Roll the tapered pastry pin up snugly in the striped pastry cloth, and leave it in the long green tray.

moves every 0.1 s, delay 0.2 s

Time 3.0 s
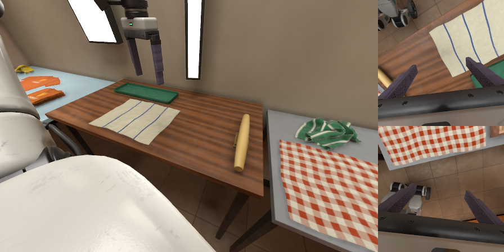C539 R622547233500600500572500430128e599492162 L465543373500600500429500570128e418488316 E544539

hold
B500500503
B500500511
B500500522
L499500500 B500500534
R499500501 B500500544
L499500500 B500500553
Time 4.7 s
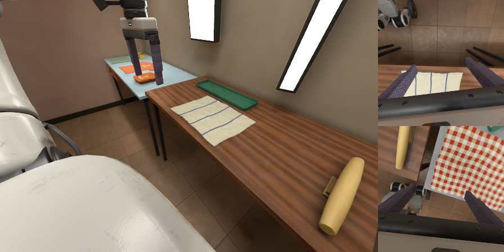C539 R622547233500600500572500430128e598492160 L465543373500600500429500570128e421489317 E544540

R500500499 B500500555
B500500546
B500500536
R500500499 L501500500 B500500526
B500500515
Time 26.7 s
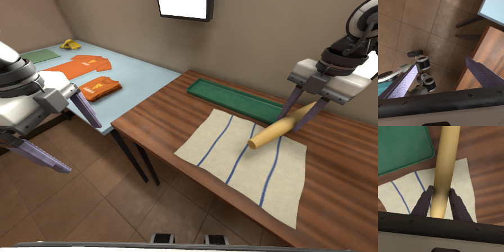C548 R581576321500600500549500413042e626532265 L431574301500600500510500600128e371532263 E501548

B500500431
R499499500 B500500435
B500500441
B500500447
B500500454
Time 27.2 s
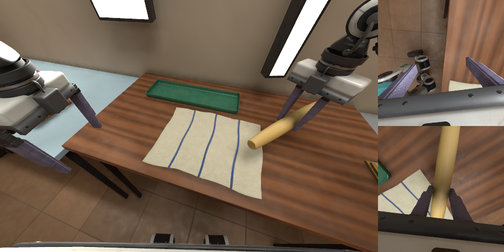C548 R581576321500600500549500413042e626532265 L431574301500600500510500600128e371532263 E501548

B500500462
R499499500 L499500499 B500500470
B500500477
B500500485
R499499501500499500500
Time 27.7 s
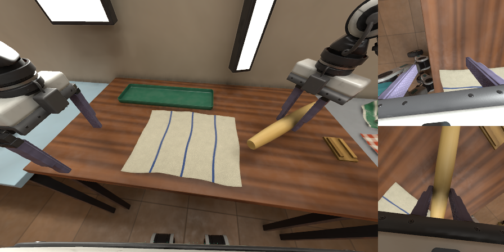C548 R581577321500600500549500413042e626532266 L431574300500600500510500600128e371532263 E501548

hold
hold
hold
hold
R491500499500502500500e497496504
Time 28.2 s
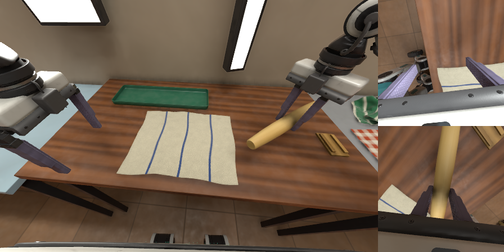C548 R580576321500600500550500413042e626532266 L430574300500600500510500600128e371532263 E501548

R479502498500504500500e494492508
R465503496500507500500e489492514
R454505496500509500500
R448506495500510500500
R447505495500511501500
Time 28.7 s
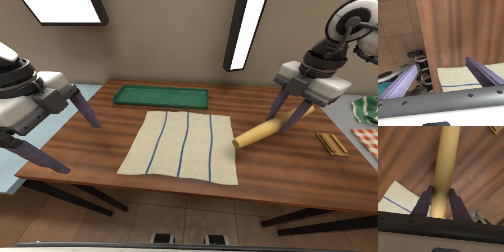C548 R569578320500600500542500409042e623529270 L430574300500600500510500600128e371531263 E501548

R447506494500511501500
R447506494500511500500
R447506495501511500500
R447505495501511501500
R446506495500511501500
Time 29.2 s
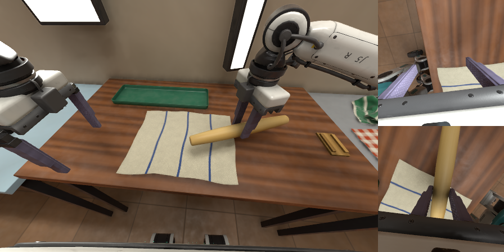C548 R540581318501600500522499403042e608529285 L430573300500600500510500600128e371532263 E501548

R447506495500511501500
R447506495500511501500
R448506494501511501500
R452508495501510500500
R459511496500508500500
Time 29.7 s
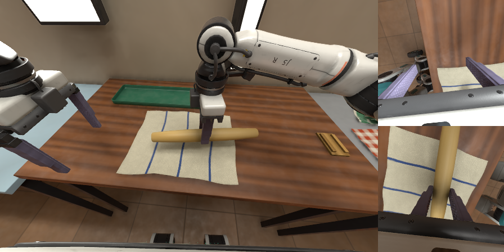C548 R511585316500600500501500400042e585529297 L430573300500600500510500600128e371532263 E501548

R473517497500505501500
R487522499500503501500
R497521500
R500516500
R500509500
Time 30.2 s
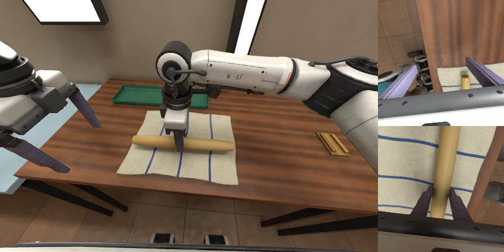C548 R495594314500600500490500401042e569532301 L430573300500600500510500600128e371532263 E501548

R500504500500500500518
R501502500
R501501500
hold
hold
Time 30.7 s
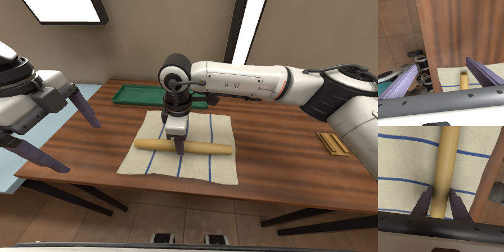C548 R495598314500600500489500401050e569535301 L430573300500600500510500600128e371532263 E501548

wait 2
R503495499 L506503499500500500471
R506488499500500500492 L515507499500500500460
R511480498 L526512498500500500460
R516476495500500500475 L535516496500500500460
R521480486 L541518495500500500460
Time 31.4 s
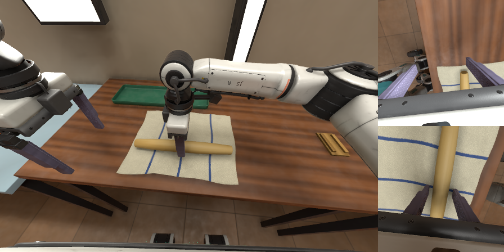C548 R497596314500600500489500401060e571534301 L433575300500600500509500600128e372532265 E501548

R525487476500500500485 L544519496500501500460
R528496467e528496493 L544520496500501499460e526504533
R528504463e529499492 L541520496500500499460e526504530
R524511466 L532521496
R519515473 L522521498
